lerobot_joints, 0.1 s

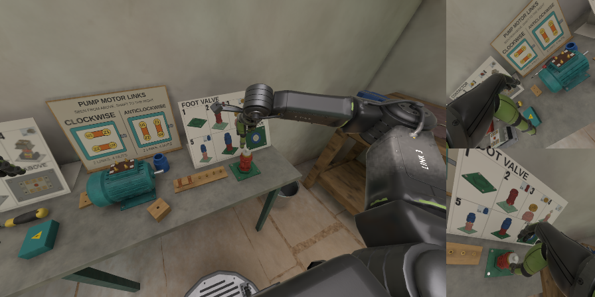R joints 100 53 -91 116 -118 88 -99, 498 -230 185, 0 0 -100, 95 -32 0, 60, tips 15 9 125, 24 84 126, 6 85 125, -10 40 66, -22 40 59. L joints 3 100 18 121 89 -72 36, 406 371 260, 0 0 -100, -100 0 0, 96, tips 15 12 123, 21 -106 124, 4 -106 125, -13 -107 122, -28 -104 102. Torso joints 364. Base. Head -18 43. Camera 100 -26 539, 70 -23 -68, -31 -95 0
{"right_j1.pos": 99.9, "right_j2.pos": 53.2, "right_j3.pos": -90.6, "right_j4.pos": 115.8, "right_j5.pos": -117.9, "right_j6.pos": 88.3, "right_j7.pos": -98.9, "right_grip.pos": 63, "right_thumb_x.pos": 15.1, "right_thumb_y.pos": 9.1, "right_thumb_z.pos": 124.5, "right_index_x.pos": 23.7, "right_index_y.pos": 84.5, "right_index_z.pos": 125.5, "right_middle_x.pos": 6.1, "right_middle_y.pos": 84.8, "right_middle_z.pos": 125.3, "right_ring_x.pos": -9.5, "right_ring_y.pos": 40.0, "right_ring_z.pos": 65.5, "right_little_x.pos": -21.7, "right_little_y.pos": 39.6, "right_little_z.pos": 59.3, "left_j1.pos": 3.3, "left_j2.pos": 100.4, "left_j3.pos": 17.8, "left_j4.pos": 120.7, "left_j5.pos": 89.3, "left_j6.pos": -71.6, "left_j7.pos": 35.5, "left_grip.pos": 100, "left_thumb_x.pos": 15.0, "left_thumb_y.pos": 12.0, "left_thumb_z.pos": 123.1, "left_index_x.pos": 21.1, "left_index_y.pos": -105.6, "left_index_z.pos": 124.2, "left_middle_x.pos": 4.0, "left_middle_y.pos": -106.2, "left_middle_z.pos": 125.3, "left_ring_x.pos": -12.6, "left_ring_y.pos": -106.9, "left_ring_z.pos": 121.5, "left_little_x.pos": -28.1, "left_little_y.pos": -104.4, "left_little_z.pos": 102.2, "t1.pos": 364.2, "forward.pos": 0.0, "left.pos": 0.0, "turn_left.pos": 0.0, "pan.pos": -18.2, "tilt.pos": 42.6}

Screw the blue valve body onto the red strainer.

{"right_j1.pos": 100.6, "right_j2.pos": 46.2, "right_j3.pos": -89.1, "right_j4.pos": 111.7, "right_j5.pos": -115.9, "right_j6.pos": 87.1, "right_j7.pos": -102.8, "right_grip.pos": 63, "right_thumb_x.pos": 15.1, "right_thumb_y.pos": 8.7, "right_thumb_z.pos": 124.5, "right_index_x.pos": 23.7, "right_index_y.pos": 84.7, "right_index_z.pos": 125.5, "right_middle_x.pos": 6.0, "right_middle_y.pos": 84.4, "right_middle_z.pos": 125.2, "right_ring_x.pos": -9.5, "right_ring_y.pos": 40.4, "right_ring_z.pos": 65.5, "right_little_x.pos": -21.6, "right_little_y.pos": 39.6, "right_little_z.pos": 59.4, "left_j1.pos": 3.3, "left_j2.pos": 100.5, "left_j3.pos": 17.8, "left_j4.pos": 120.7, "left_j5.pos": 89.3, "left_j6.pos": -71.6, "left_j7.pos": 35.5, "left_grip.pos": 100, "left_thumb_x.pos": 15.0, "left_thumb_y.pos": 12.0, "left_thumb_z.pos": 123.1, "left_index_x.pos": 21.1, "left_index_y.pos": -105.6, "left_index_z.pos": 124.2, "left_middle_x.pos": 4.0, "left_middle_y.pos": -106.2, "left_middle_z.pos": 125.3, "left_ring_x.pos": -12.6, "left_ring_y.pos": -106.9, "left_ring_z.pos": 121.5, "left_little_x.pos": -28.1, "left_little_y.pos": -104.4, "left_little_z.pos": 102.2, "t1.pos": 364.1, "forward.pos": 0.0, "left.pos": 0.0, "turn_left.pos": 0.0, "pan.pos": -18.1, "tilt.pos": 42.6}
